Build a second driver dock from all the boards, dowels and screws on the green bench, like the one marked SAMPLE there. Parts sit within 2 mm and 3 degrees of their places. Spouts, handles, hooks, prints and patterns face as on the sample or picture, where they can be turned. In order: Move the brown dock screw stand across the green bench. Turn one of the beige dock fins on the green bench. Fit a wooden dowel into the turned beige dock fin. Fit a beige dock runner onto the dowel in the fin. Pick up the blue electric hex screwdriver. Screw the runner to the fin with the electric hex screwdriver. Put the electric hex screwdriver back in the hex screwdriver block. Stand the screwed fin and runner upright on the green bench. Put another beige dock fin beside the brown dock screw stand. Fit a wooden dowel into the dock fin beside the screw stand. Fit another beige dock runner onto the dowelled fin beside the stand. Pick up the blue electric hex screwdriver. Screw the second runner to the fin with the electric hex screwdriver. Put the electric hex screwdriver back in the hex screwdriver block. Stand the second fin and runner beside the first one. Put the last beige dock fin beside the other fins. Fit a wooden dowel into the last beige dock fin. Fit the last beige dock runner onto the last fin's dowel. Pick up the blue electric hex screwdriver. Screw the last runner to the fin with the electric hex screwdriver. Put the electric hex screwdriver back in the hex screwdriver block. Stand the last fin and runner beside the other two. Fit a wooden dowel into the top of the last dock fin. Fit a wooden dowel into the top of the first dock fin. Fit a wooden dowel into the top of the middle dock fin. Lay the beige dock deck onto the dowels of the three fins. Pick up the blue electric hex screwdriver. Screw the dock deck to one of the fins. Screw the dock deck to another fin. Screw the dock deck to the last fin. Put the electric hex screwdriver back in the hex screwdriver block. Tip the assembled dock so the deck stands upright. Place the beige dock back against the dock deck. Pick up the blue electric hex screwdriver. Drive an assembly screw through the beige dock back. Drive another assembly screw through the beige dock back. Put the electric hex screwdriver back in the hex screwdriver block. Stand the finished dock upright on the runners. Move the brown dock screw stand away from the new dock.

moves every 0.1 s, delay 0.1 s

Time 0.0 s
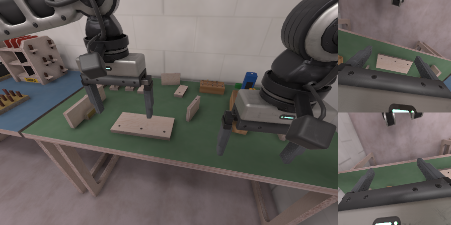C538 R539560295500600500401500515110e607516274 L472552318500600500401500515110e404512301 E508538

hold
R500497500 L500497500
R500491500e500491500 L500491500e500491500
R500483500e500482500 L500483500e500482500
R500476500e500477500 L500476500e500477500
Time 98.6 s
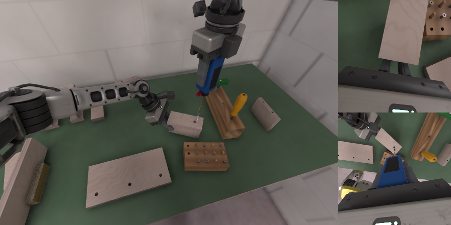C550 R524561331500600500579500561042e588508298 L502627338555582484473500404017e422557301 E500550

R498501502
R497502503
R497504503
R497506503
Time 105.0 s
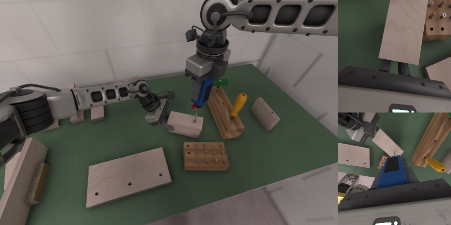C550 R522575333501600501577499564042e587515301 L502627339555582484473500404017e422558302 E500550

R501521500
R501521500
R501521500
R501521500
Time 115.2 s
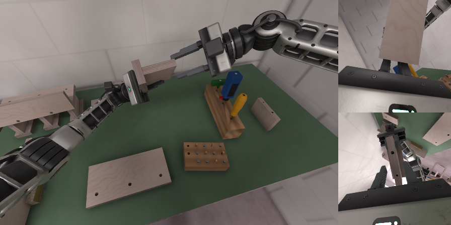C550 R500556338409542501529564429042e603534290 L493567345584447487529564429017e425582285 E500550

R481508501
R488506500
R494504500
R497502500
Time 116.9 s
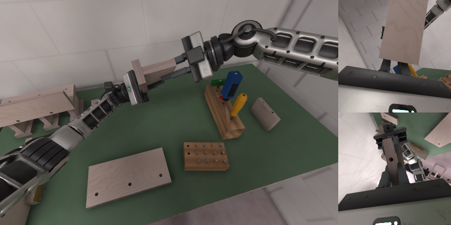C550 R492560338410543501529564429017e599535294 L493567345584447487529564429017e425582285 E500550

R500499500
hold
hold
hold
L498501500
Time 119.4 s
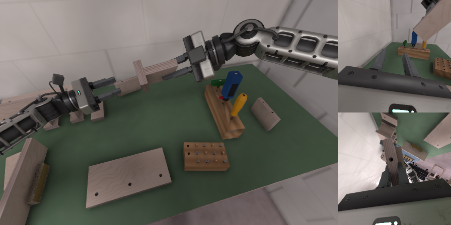C550 R493561338411545500533565431017e599534294 L451581352585502553551522417042e381565256 E500550

R493518499510493489500 L483503502488492507500
R491522500511492488500 L486503502490493506500
R490522500512492487500 L490502501493495504500
R491523500512492487500 L495500500
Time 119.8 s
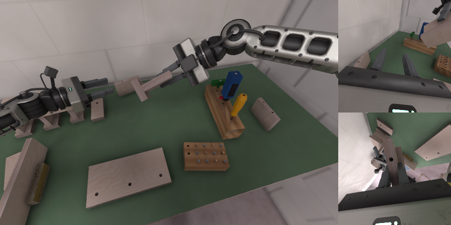C550 R490570338420561499551567447017e594530298 L445582353578517560558514420042e376556255 E500550

R491522500512491487500 L498500500499499501500
R491522500512491487500
R491522501512492487500 L500500500500500500500
R491521501512492487500
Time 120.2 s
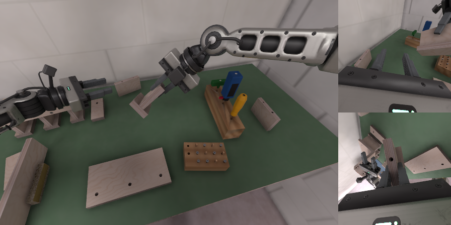C550 R486579338434575502570563466017e585526302 L445582353578518560559514420042e376555255 E500550

R491521501511492487500
R491521501511492487500e473487509
R491522501512492487500
R491520501512492487500
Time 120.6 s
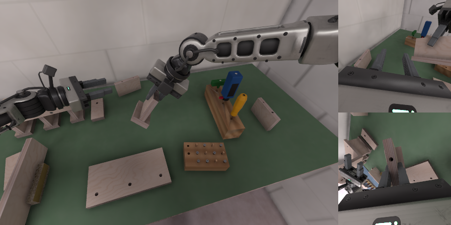C550 R482589339449586509584552486017e574521306 L445582353578518560558514420042e376555255 E500550

R491520500512492487500
R492520501512491487500
R492520502512491487500
R491520502511492487500
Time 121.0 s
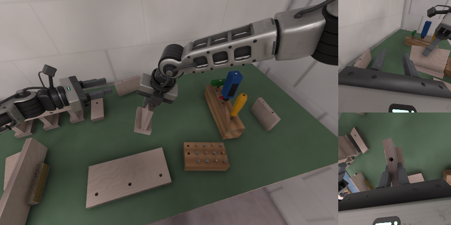C550 R479598339465592520594535505017e561519308 L445582353578518560558514420042e376555255 E500550

R491520502511492487500
R491520502512492487500
R491519502512491487500
R491519501511492488500
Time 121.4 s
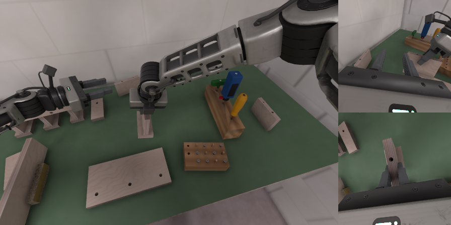C550 R475606340480593532597514521017e547519308 L445582353578518560558514420042e376555255 E500550

R493521501510493489500
R495521501507495493500e483519499
R498519501503498497500e496524501
R500515500e502520501
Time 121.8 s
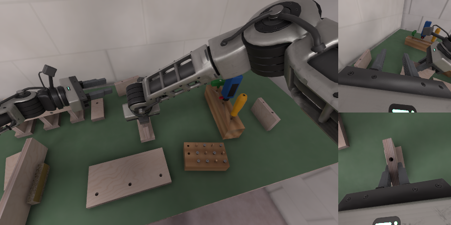C550 R472616341488591540596500529017e539527308 L445582353578518560558514420042e376555255 E500550

R500509499500500500500e504515501 Le500502500
R499503500e504508500
R500500500e503502500
Re502500500
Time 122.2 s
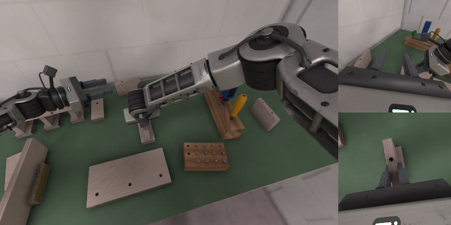C550 R472619341488591541596500529017e540532308 L445583353578518560558514420042e376556255 E500550

hold
R500499500
hold
R500499500500500500525 L500499500
L500495500499499501500
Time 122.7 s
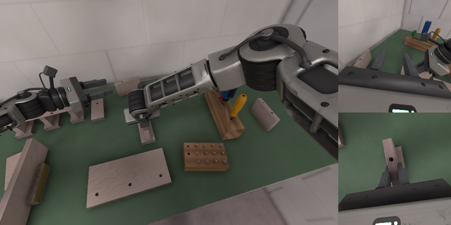C550 R472619341488591540596500529017e540532308 L445583353578518560558514420042e376556255 E500550

L499490500497498502500
L498481498493496504500
L496474497490494506500
R500497499 L492471494489493506500
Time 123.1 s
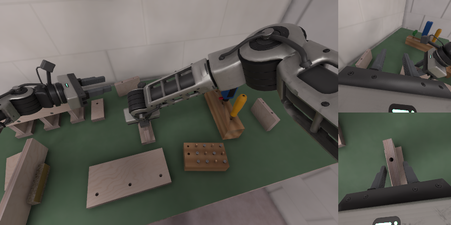C550 R472618341488591541596500529042e540531308 L444577352574526562561511422042e373545255 E500550

R500493499 L488472490489492506500
R501486500 L484479487488491506500
R503477500 L480490483486491507500
R511471500 L478506482485490508500
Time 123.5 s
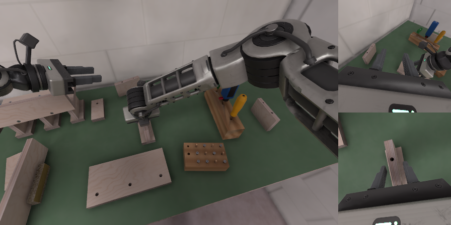C550 R473614340488591540596500529042e542528308 L439567348564543564569505428042e369532249 E500550

R522470499 L480523483485490509500
R535472499 L485534487486490508500
R545475500 L489537492488491507500
R550476499499499499500e548475493 L494531495490494505500
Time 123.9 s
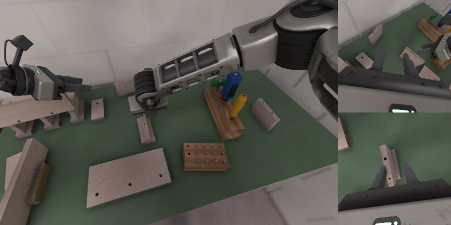C550 R484602340488591541596500529042e557518309 L431577341548563561579500439042e369531246 E500550

R552476498e550474488 L497522497493496504500
R552476498e551477484 L498511499496497502500
R553476499e550483481
R553477499499500500500e550485476 L500501500
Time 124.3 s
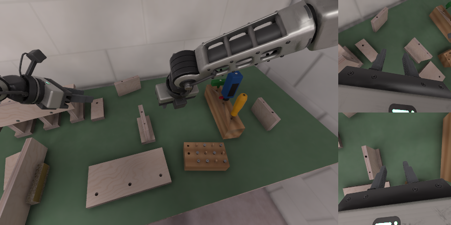C550 R506591339488591540595500530042e578508302 L430584340542570558582498443042e369532248 E500550

R552477499
R552476498499499499500
R552476498
R552476499e542496463
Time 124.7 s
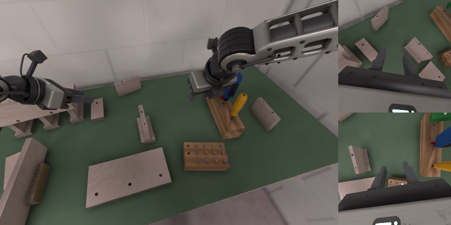C550 R528580339487591539595500531042e599504289 L430584340542570558582498443042e369532248 E500550

R552477499e538499461
R552476499499500500500e535504460
R552476498e531508460
R551476499
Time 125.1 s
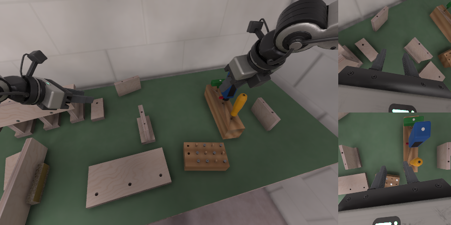C550 R550570338487591538595500531042e615505271 L430584340542570558582498443042e369532248 E500550

R548479499499499499500
R539483499
R526488499
R514493500
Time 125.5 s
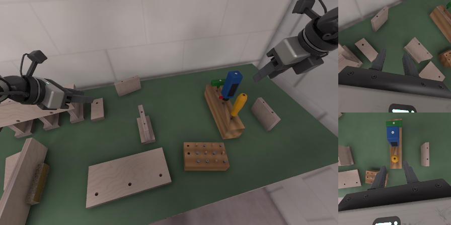C550 R568562337487592538595500532042e621510260 L430584340542570558582498443042e369532248 E500550

hold
hold
hold
R500500500
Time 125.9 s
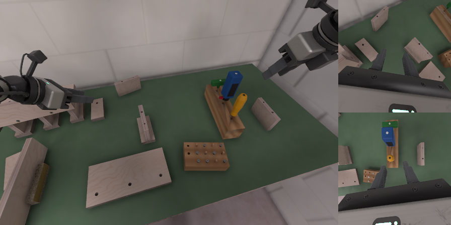C550 R571561337487592538595500532042e622510260 L430584340542570558582498443042e369532248 E500550

hold
B499500494
B498500484
B496500471
R501500500 L501500500 B494500460
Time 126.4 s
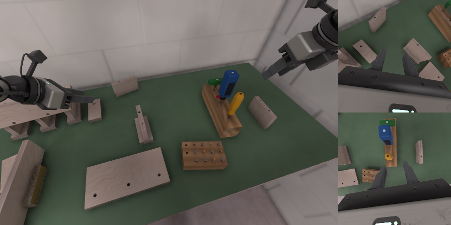C550 R571560337488592537595500532042e622510260 L430584340542570558582498443042e369532248 E500550

R501500499 B492500450
R501500499 L501500500 B491501441
B491501433
R501500500 B490501427
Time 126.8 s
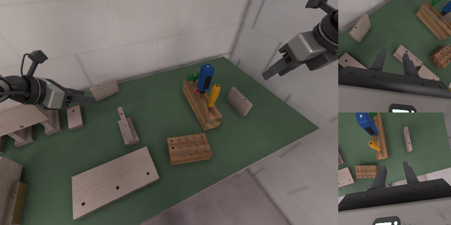C550 R571560337487592538595500532042e622510259 L430584340542570558582498443042e369533248 E500550

B489500423
R501500499500501500500 L501499500 B488501421
B488501421
L500500500500501500500 B489501422
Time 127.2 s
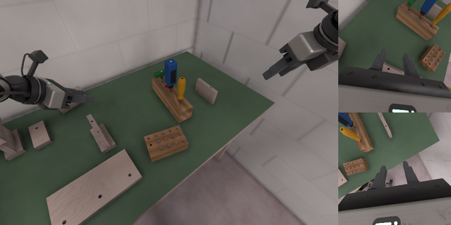C550 R571561337488592538595500531042e622511259 L430584340542570558582498443042e369533249 E500550

B490501425
B490501431
B491500438
R499500500 B492500446
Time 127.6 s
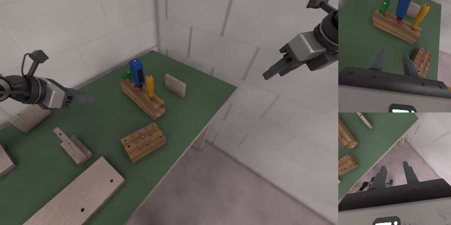C550 R571560337488592538595500531042e622511259 L430584340542570557582498442042e369533249 E500550

R499500501 L499500500 B494500455
B495500466
B497500478
L499500500 B498500490
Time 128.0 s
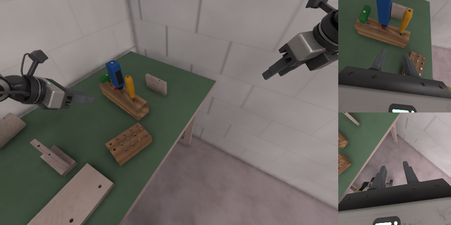C550 R571560337488592538595500531042e622510260 L430584340542570557582498443042e369533249 E500550

R499500501500499500500 L498500499500499500500
hold
hold
hold
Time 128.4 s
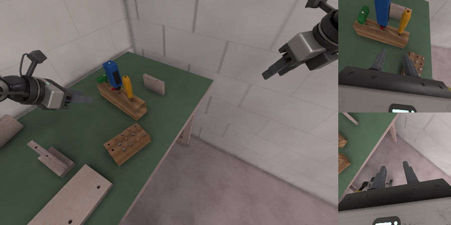C550 R571560338487592538595500532042e622510260 L430584340541570558582498443042e369532248 E500550

L493502499500499500500
L484504499499498501500
L470508498498497501500
L458511497497496501500
L448514495496495502500
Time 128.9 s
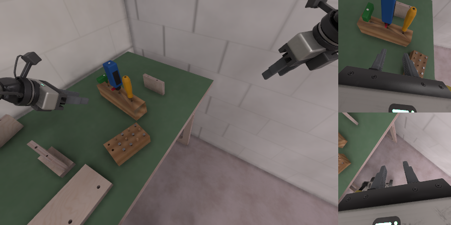C550 R571560338487592538595500532042e622510260 L421587339539572558584498446042e369531243 E500550

L444514495496494502500
L443515495496494502500
L443515496496495503500
L443516495496495503500
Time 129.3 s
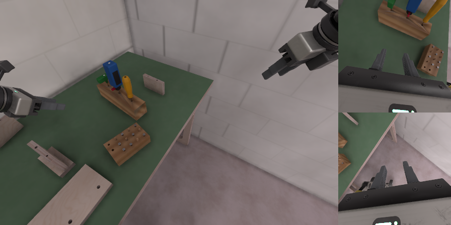C550 R571560338487592538595500532042e622510260 L397593337532576556588497453042e368529238 E500550

L443515495496494502500
L443515495496494502500
L444515495496494503500
L444515495496494503500
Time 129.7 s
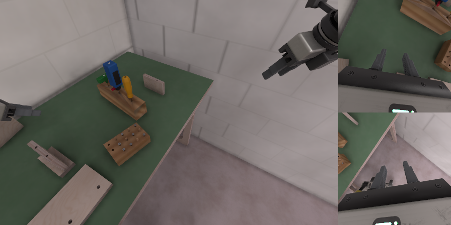C550 R571560338487592538595500532042e622510260 L373599335525580554592497461042e368529239 E500550

L444515495496494503500
L443515495496494502500
L444515496497494502500
L446514495497494503500
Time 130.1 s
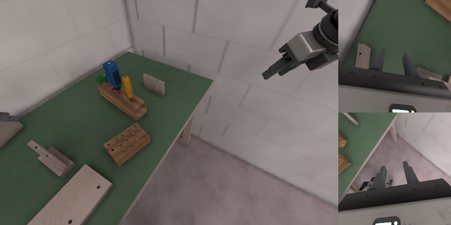C550 R571560338487592538595500532042e622510260 L349605333519584551595498469042e369534246 E500550

L451513496497495503500
L464509497497496502500
L478506498498497501500
L488502499
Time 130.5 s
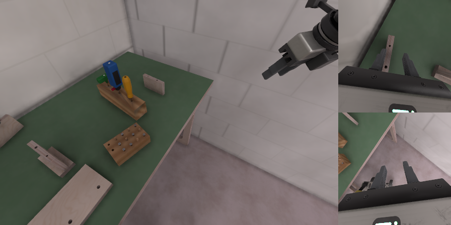C550 R571560337487592538595500532042e622510259 L331610332513586549597499475042e372540256 E500550

hold
L499500500
hold
hold
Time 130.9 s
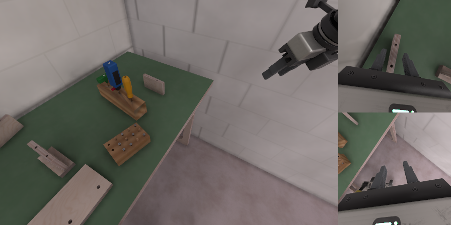C550 R571560338487592538595500532042e622510260 L329610331512586549597500476042e373541257 E500550

L500503500e500498503
L500508500
L500514501
L500520501
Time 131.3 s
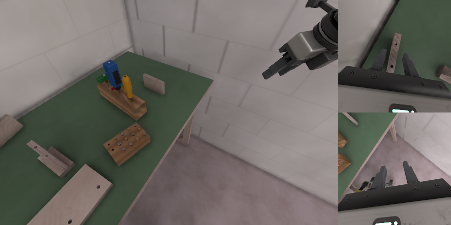C550 R571560338487592538595500532042e622510260 L329613331512587549597500476042e373542259 E500550

L500521501
L500519500
L500513500
L500507500
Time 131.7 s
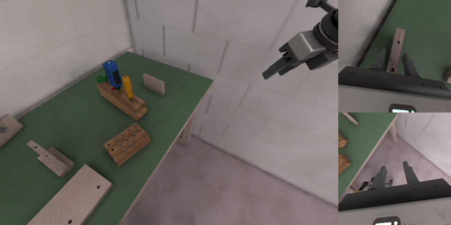C550 R571560338487592538595500532042e622510260 L329621332512586549597500476042e377548265 E500550

L500503500
hold
hold
hold
L500500500500500501460
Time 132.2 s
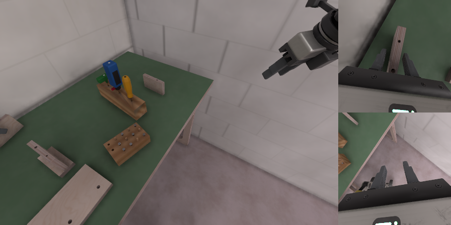C550 R571560338487592538595500532042e622510260 L330622332512587549597500476042e377549265 E500550

L500500500500500501460
L500500500500500500466
hold
hold
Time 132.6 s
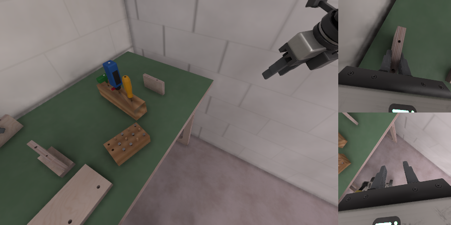C550 R571560338487592538595500532042e622510260 L329622332512587549597500476017e377548265 E500550

hold
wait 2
L500497500
L500493500
L503486500
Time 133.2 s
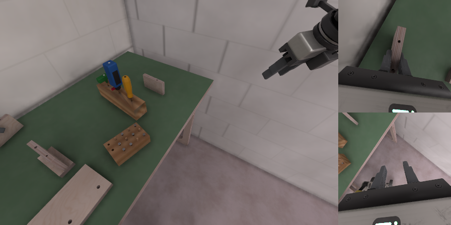C550 R571560337487592538595500532042e622510259 L330621332512587549597500476017e376547264 E500550

L510480501
L521477501
L533479502
L542482503
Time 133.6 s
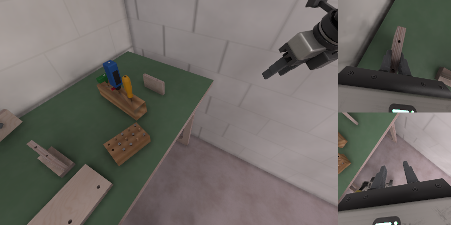C550 R571560338487592538595500532042e622510260 L338612332511587549597501476017e370537252 E500550

L550483504
L555483505
L557483505
L557483505
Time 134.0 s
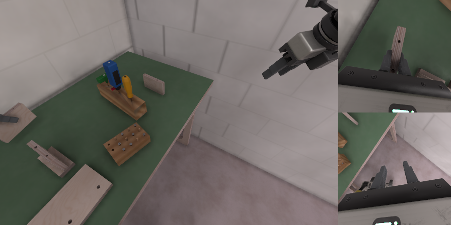C550 R571560338487592538595500532042e622510260 L359605334511587549597501476017e369531242 E500550

L557483504
L556484504
L556484504
L555484505
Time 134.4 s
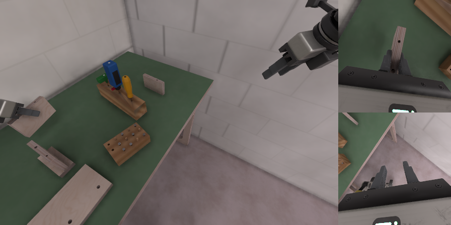C550 R571560338487592538595500532042e622510260 L383598336511587549597501476017e368530240 E500550

L555484504
L556483504
L555483504
L554484505e503503526
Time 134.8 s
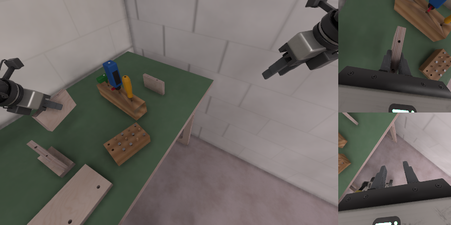C550 R571560338487592538595500532042e622510260 L406591338511587549597501476017e369532247 E500550

L552485504e506504528
L546486504e507505528
L533492502
L519494502
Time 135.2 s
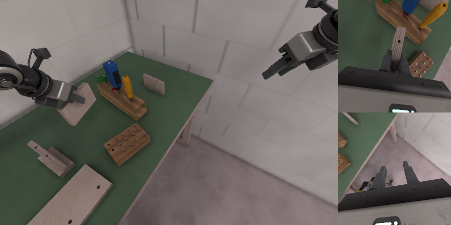C550 R571560337487592538595500532042e622510260 L425586339511587549597501476017e372534258 E500550

L508497500
hold
hold
L500500500
B501500504
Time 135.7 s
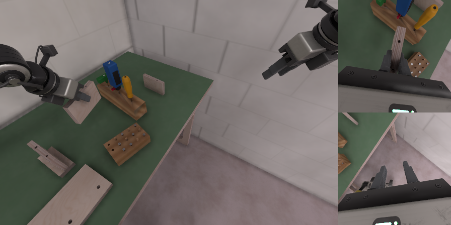C550 R571560338487592538595500532042e622510260 L428585339512587549597500476017e372534259 E500550

B502500513
B504500525
R499500501 L499500500 B505500537
B507500548
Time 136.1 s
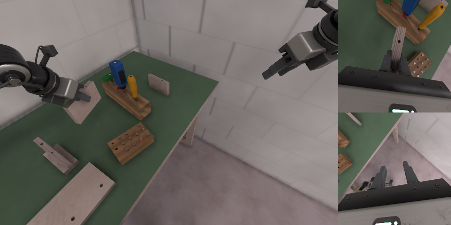C550 R571560338487592538595500532042e622510260 L427585339512587549597501476017e372534259 E500550

R499500500 L499500499 B508501558
R499500500 L499500499 B509501566
B510501572
L499500500 B511500576
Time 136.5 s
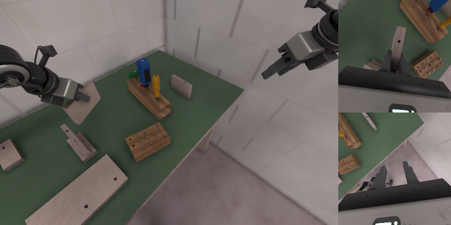C550 R570560338487592538595500532042e622510260 L427585339512587549597500476017e372534259 E500550

R500500500 B512501578
B512501579
B511501578
B510501575
